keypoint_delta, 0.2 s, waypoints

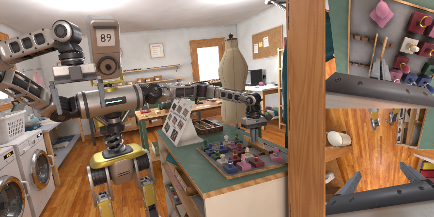R -251 62 560, 0 100 0, 90 0 43, 110. L 418 377 913, 0 100 0, -98 0 -20, 3. Base. Camera 447, -2 17 98, 99 12 0

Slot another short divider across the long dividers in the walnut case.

R500500500 L493462524505500501496500500
